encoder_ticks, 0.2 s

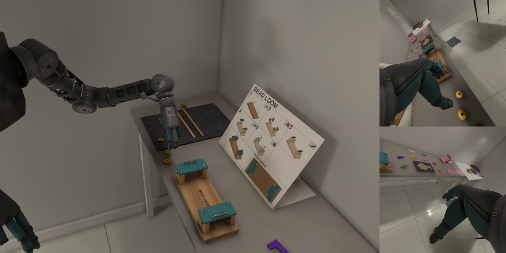R joints 45 42 -39 138 40 -110 60, 432 -155 297, 0 0 -100, 100 0 0, 96, tips 15 -12 123, 24 105 124, 6 106 125, -10 40 66. L joints -16 33 37 110 69 -89 -50, 376 490 115, -1 0 -100, -80 60 0, 68, tips 15 -5 124, 24 -88 125, 7 -88 125, -10 -40 66. Torso joints 410. Base. Camera 971 -333 866, -43 71 -56, 85 52 0
2563,2529,1604,3619,2507,799,2727,96,15,-12,123,24,105,124,6,106,125,-10,40,66,1862,2425,2473,3298,2830,1040,1479,68,15,-5,124,24,-88,125,7,-88,125,-10,-40,66,410,0,0,2048

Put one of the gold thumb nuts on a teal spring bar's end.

2563,2529,1602,3620,2504,799,2728,96,15,-12,123,23,106,124,6,106,125,-10,40,66,1856,2396,2453,3263,2805,1074,1434,68,15,-5,124,24,-89,125,6,-89,125,-10,-41,65,410,0,0,2048
